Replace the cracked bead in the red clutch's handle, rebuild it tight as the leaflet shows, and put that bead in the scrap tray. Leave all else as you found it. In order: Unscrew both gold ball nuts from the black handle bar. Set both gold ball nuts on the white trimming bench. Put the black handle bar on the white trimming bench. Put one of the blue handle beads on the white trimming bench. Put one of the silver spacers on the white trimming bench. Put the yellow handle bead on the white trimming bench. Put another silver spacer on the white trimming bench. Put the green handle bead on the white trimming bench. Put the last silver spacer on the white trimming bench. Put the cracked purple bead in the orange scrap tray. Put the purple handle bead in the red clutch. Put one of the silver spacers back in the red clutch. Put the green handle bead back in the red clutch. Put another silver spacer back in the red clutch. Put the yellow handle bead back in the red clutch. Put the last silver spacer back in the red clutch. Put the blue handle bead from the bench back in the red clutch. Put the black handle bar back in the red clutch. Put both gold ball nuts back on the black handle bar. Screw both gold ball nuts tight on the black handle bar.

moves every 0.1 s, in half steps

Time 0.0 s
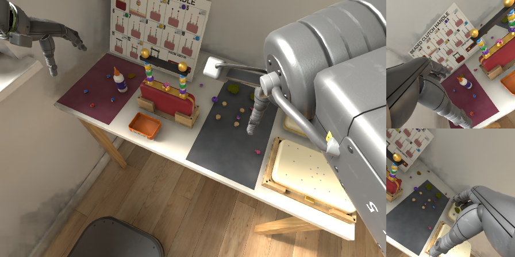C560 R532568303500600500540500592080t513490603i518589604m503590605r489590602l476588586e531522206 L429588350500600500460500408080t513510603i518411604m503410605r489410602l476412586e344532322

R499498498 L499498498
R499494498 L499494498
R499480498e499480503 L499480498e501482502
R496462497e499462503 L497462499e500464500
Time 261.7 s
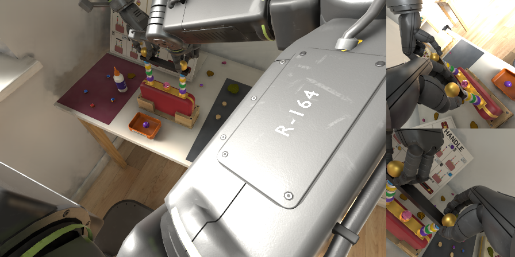C560 R497598359500600499531501595021t512521604i520554605m506557605r492536548l482535543e541522288 L470599372498600501413498550022t512477604i521442605m505442605r491464547l482465543e383541355

R502498495501372502500i500507500m500505500r500500502l500500502 L499496494500374496500i499495500m500496500r500500503l500501503
R502498499504384503500r500499505l500498504 L499496494499386494500i499495500r500501503l501503503e495412482
R502496503504396503500r500500503l500499502e532556484 L499496494500398496500i499498500r500502505l500501503e506446490
R504498503504396503500r500500503l501498503 L502498495499396498500i500501500r500501503l501502503
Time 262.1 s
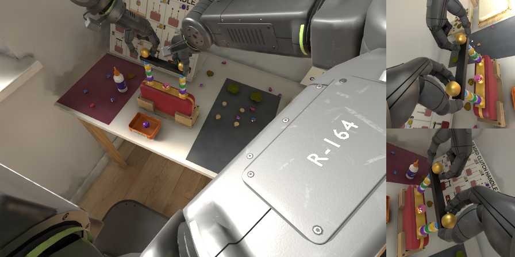C560 R497598359502600499453502588032t512517604i520561605m506562605r492535552l482534547e548525283 L469599371499600500404499472032t512482604i520436605m505438605r491465551l482467546e379527352

R503498501501388502500t501500500r500500502l501499503 L503498496502388499500t500501500r500500503
R502500499499378503500 L503496498503378498500r500500502l501501502
R501498497497366504500e463586553 L504496500503366498500
R498498497500376504500r500499501l500500501 L502496499503376498500r500500502l500500501
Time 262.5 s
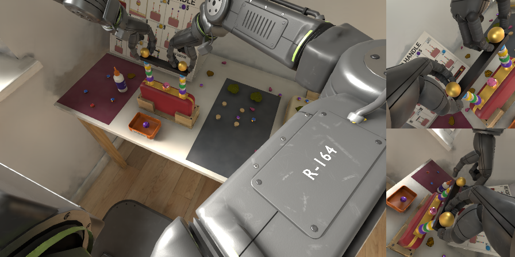C560 R498598359502600499407502537032t513517604i520562605m506562605r492535554l482533549e549542286 L470599371499600499445499417032t512483604i520438605m505438605r491466554l482468549e386526353

R495498496500416504500 L501496497503416501500
L500496496503460501500r500500501
R498498497500488500500 Ll500499501
R498498497
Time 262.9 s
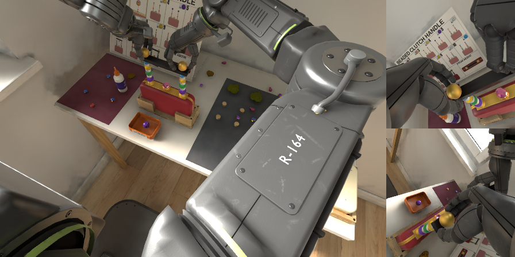C560 R497598359500600500400500501032t513517604i520562605m506562605r492534555l482533550e544546291 L470598371500600500478500402032t512483604i520438605m505438605r492466555l482468549e393527354

hold
Rt500502500i500499500m500498500 Lt500499500i500501500m500501500
R499500498t500505500i500495500m500495500 Lt500496500i500505500m500504500
R498500497500502500500m500495500 L497500499500502500500
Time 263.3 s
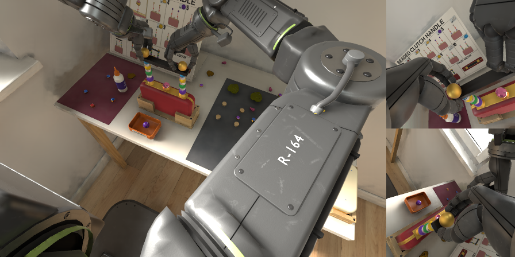C560 R497598359500600500400500501029t513519604i520560605m506560605r492534555l482533550e544546292 L470598371500600500478500402030t512482604i520439605m505439605r492466555l482467550e394527354

Rt500504500i500495500m500495500 Lt500496500i500505500m500504500
R498498497500504500500t500504500i500496500m500496500 L496500497500504500500t500497500i500505500m500504500
Rt500501500i499500500m500499500 Lt500497500m500504500
Rt500506498i499498499m500498498r500500499l500500499 Lt500497500m500503500
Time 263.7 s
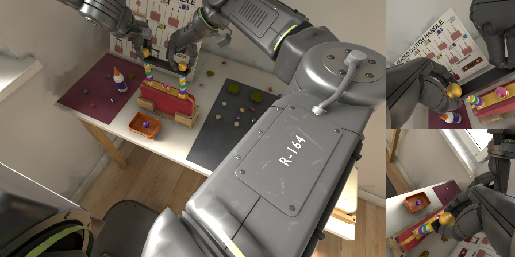C560 R497598359500600500400500503021t513522605i520555605m506555605r492534555l482533550e544546291 L470598371500600500476500403021t512478604i520445605m505444605r492466555l482467550e393527354

R499500498500502500500t501512497i499496499m499496498r500500497l500500498 L499498498500502500500t501496499m500501499
R499500498500506500500t500507498i500498499m500498499l501500498 L499498498500506500500t501490497i499506498m500503498r500500498l500500498
R499498498499542498500t501507498i500497499l501500498e521484479 L499498498500542500500t502484495i498509497m500505498l501500498e471498498
R498498497499588498500t501509498m500498499r500500498l501500498 L499500498500586500500r500500497
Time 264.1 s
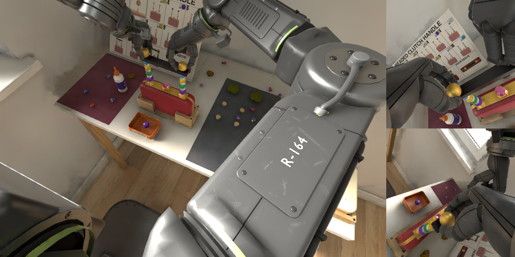C560 R497598359500600500400500510018t512523604i520555605m505554604r492534552l483533548e545546290 L470599371500600500470500405017t513476604i520445605m505446604r492466554l482467549e391527354

R498498497502618499500t502510497i500496499m500497499r500500498e545440445 L498498497500618500500t502485495i499510497m500506498l501499498e427500492
R497498495503624501500t502512497i499495499m500496499r500500498l500500498e526410456 L495498496500626500500r500500498
R495496496504618503500t503513496m500496498r500500498l500500498 L496498497499620498500r500500498l500500498
R495496496502608503500t503515496i499494499r500500498 L498498501500610496500r500500498l500500498
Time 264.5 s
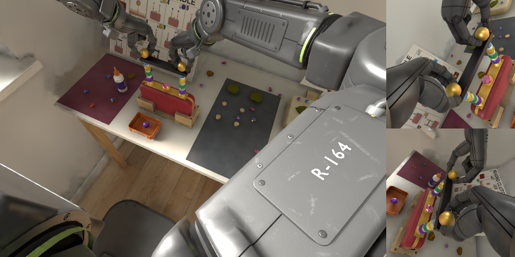C560 R498599359502600499431502572016t512524604i520554605m505552604r492534550l483533545e550532283 L470599371498600500415498447016t513475603i520445605m505447604r492466551l482466547e381526352

R495496496502600503500i499494498r500500498l500501498e467418507 L499498503500600496500
R494498497501600502500t504517495i499492498m500496499r500501498e483478511 L499498503500600496500r500500498l500500498
R496498500500614500500 L498498501499612498500
R497498502502628499500i499491498m500494499l500501499 L500498500499628498500
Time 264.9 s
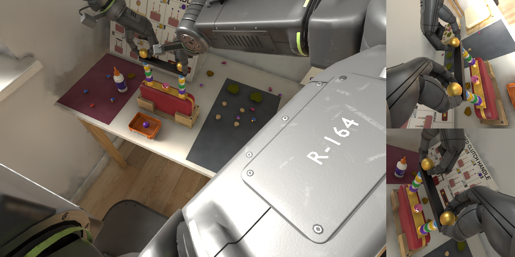C560 R497599358500600498485502599016t510525604i520555605m505552604r492535548l482534544e546523284 L470599371498600501400498505016t514476604i520445605m505448603r492466549l482466544e379534354

R495498503503638498500t506515495r499501499e440502561 L500498500499640498500t499485496m499504499r500499498l500499499
R495498503503630498500e426494564 L499498498498632497500
R494498501503588498500 L498498497498590497500
R496498500501544497500
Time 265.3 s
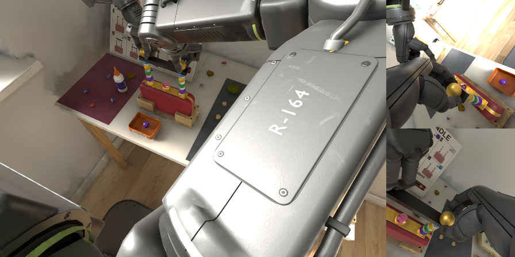C560 R497598358499600499550501587015t511525604i521554605m506552604r491535547l482534543e537523293 L470598372500600501426499567016t512475604i520445605m505447604r492465548l482465543e390545356

Rt507515495i498492497m499495498r500501500l500501500
Lt501486495r500499499l500499499
Lt502486496i499508498
Rt506514496m500496498 Lt502487496m500504499
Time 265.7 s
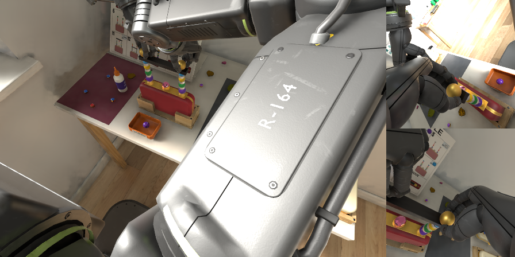C560 R497598359499600500559500580015t512525604i520555605m505551604r491536547l482535543e536522294 L470598372501600500434500575016t511476604i520446605m505448604r492464547l481465543e391545356

Rt502506498i499496499m500498499 Lt501494498i499503499m500501499
R497498499500498500500t499500500i501500500m500501500 L498498497499498503500t500500501i500499500m500499500r500501501l500501501
R497500499500464500500t500499500i500501500 L498500497501464502500t500501500
R497500499499418498500t500499500i500502500m500502500e548504462 L496500497501416502500t500501500i500498500m500498500e439480493
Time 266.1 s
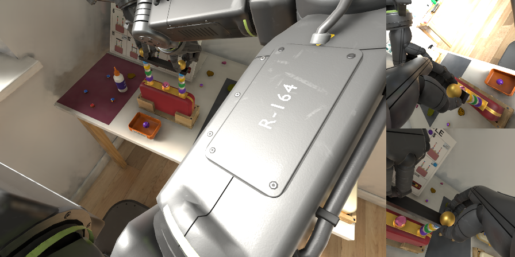C560 R497598359499600500555501583018t511523604i520556605m504553604r491536547l482535543e536523293 L470598372500600500430500571019t511478605i520445605m504446604r492465547l481465543e391545356

R498500497499380498500t501498500i500502500m500502500 L496500497500378500500t500502500i500498500m500498500
R500498496500362500500t500496500i500504500m500504500e557500446 L497498495501364497500t500503500i500496500m500496500e431430483
R502498495501368502500t501495500i500504500m501507500r500498502l500499501 L499496494501368497500t501505500i500493500m500494500r500500502l500500502
R503496501504382503500i500504500m501507500r500499502l501498503 L500496496500382496500i499493500m501494501r500501505l500500503
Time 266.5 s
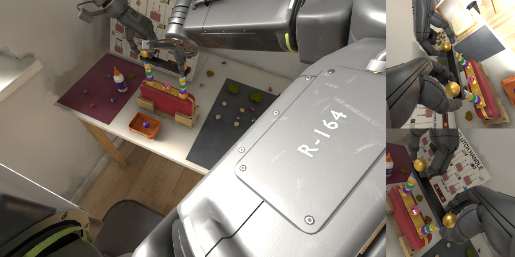C560 R497599358501600497485503599027t511519604i520559605m505558604r491536548l482535543e546522284 L469599371498600501400498505027t511481604i520441605m505441604r492465548l481465544e379535354

R504496503504394503500t501498501m501505501r500498505l501498505e533552482 L500498496500394496500m501496501l501501502e511428487
R505496504503396501500t501499501m500501501l500499503 L500498496499396498500t501501500i500499500m501499501l501502503
R503498501501388502500 L500498496502390499500i500501500r500500502l501502503
R502500499499378503500r500500502l500500501 L502496499502380499500i500502500
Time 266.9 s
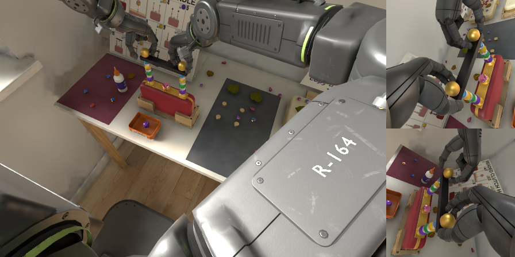C560 R497598359502600499429502570032t512517605i520562605m505562605r491534552l482533547e550533283 L469599371498600498417498445033t512483604i520437605m506438606r492466553l482467548e381525352

R501500497499368503500 L503496501503368498500r500500502e577502510
R496498497500374504500r500500502l501500501 L502496499504374500500l500500501
R496498497500412504500r500500502l500500501 L501496497504412500500
R495498496l500500501 Lr500500501
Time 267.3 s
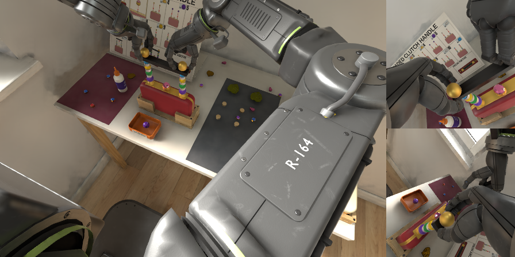C560 R497598359500600500400500507032t513517605i520562605m505562605r492534554l482533548e545546290 L470599371500600499472499404032t512484604i520438605m506438606r492466555l482468549e392525353

Rl500500501 L498498497503486501500l500499501
L498498497
Rl501500501
R499500498500500500500
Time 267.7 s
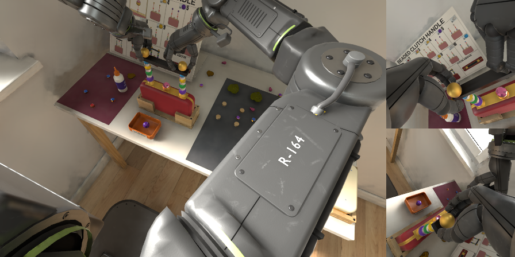C560 R497598359500600500400500501032t513517605i520562605m505562605r492534555l482533549e544547291 L470598371500600500478500402032t512484604i520438605m506438606r492466555l482467550e394525354

hold
R501498497t500505500i500497500m500496500 Lt500496500i500504500m500505500
R501498497t500506500i500496500m500495500 L499498498500502500500t500495500i500505500m500506500
R501498497500502500500i500496501m500495500 Lt500495500i500505500m500506500
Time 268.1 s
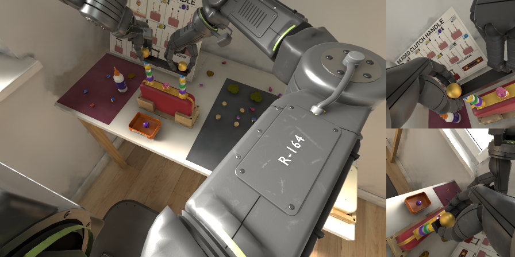C560 R497598359500600500400500501026t513521605i520559605m505559605r492534555l482533550e544547291 L470598371500600500478500402026t513481604i520441605m506442606r492466555l482467550e394525354

Rt500505500i500496501m500495500 L501498497500502500500t500496500i500505500m500504500
R501500497500502500500t500500499i500495500 L501498497500502500500t500496500
R499500498500502500500t500504499i500498499m500499499 L499500498500504500500t500497499i500501499m500502499
R499498498500504500500t501510497i499497498m500497498r500500498l500500498 Lt501491498i499504499m499505498r500499498l500500498
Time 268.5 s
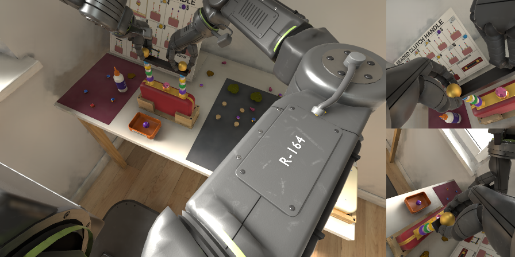C560 R497598359500600500400500502020t513522605i520556606m505555605r492534555l482533550e544547291 L470598371500600500477500403020t512478605i520445606m506445606r492466555l482467550e394525354

Rt501517495i499494498m500494497 L499498498500504500500t502485495i499507497m499508496r500500497
R499498498500518500500t501517495i499493498r500500497e508490493 L499498498500516500500t502484495i499508498m499508497l501500498
R498498497501560497500m500493498l501500498 L499498498500558500500t501484495i499509498m500508497r500500498l501500498e460498497
R498498497501600497500t502511497i499495499m500496499r500500498 L498498497500600500500r500500498
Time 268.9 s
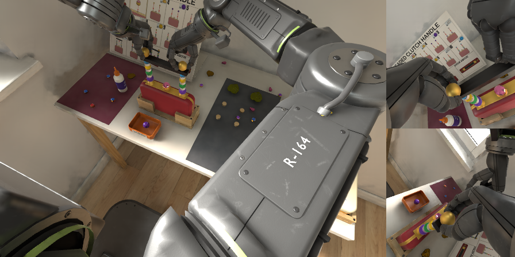C560 R498599359501600500401501515017t512525604i520555605m505554604r492534553l482533548e546545289 L470599371499600499465499406016t513475604i520445605m505447605r492466552l483467548e391525353

R497496495502622499500r500500498l500500498e540434448 L495498496500624500500r500500498l500500498e426500491
R495496496502624503500t503513496i499494498m500494498r500500498l500500498e513400465 L495498496499626498500r500500498l500500498
R496496497503614505500t502515495i499493498r500500498 L497498499499616498500
R496496497502604503500t502517495i499493498r500500498l500501498e464388502 L499498503500604496500m500508497r500500498l500500498e474532503
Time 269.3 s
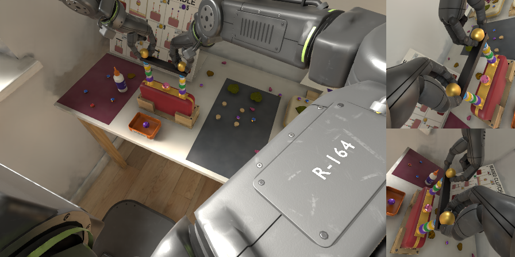C560 R498599359501600499435501576016t513524604i520555605m506553604r492534550l482533545e550530282 L470599371498600499412498453016t513475604i520445605m505447605r492466550l482467545e381525352

R495498496501596502500r500501498e474444507 L499498503500598496500
R495498498501604502500m499494497e487498514 L499498503501604497500
R496496500503620501500 L498498501499620498500r499499499l500499499
R497496502503636501500t505515495r500501499l500501499 L499498498499634498500
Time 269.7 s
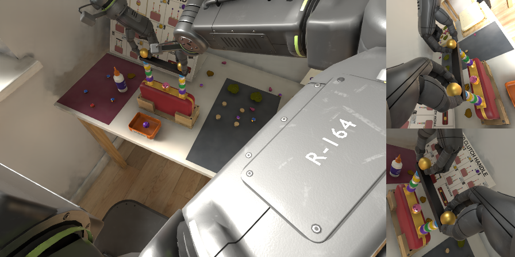C560 R497599358500600498491502600016t511526604i520555605m505554604r492534548l482534544e546524284 L470599372498600501401498513016t514476604i520445605m505447605r492466549l482466544e379536354

R497496502502642499500e429498567 L499498498496642497500t499486496m500506498e583566518
R497496502503616498500 L498498497498616497500
R496496500503570496500 L500498496498570497500i499508498r500499499l500499499
Ri498492498r500501499 Lt500487496i499507498
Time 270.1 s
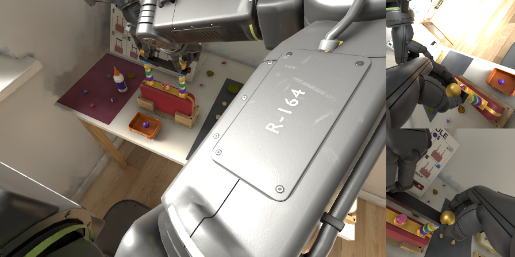C560 R497598359499600500556500583016t512526604i520555605m505553604r492535548l482535543e537523293 L470599372500600500431500573017t512476604i520446605m505447605r491465548l482465543e391545356

L499498494t501488497i499506498m500506498r500499499
R499498498 Lt501489497i499505498m500505498r500499499
Lm500504498
Rt504511497i499494499m500496499 Lt500492498i499503499m500503499
Rt501503500i500498500m500499500 Lt500498500i500501500m500501500
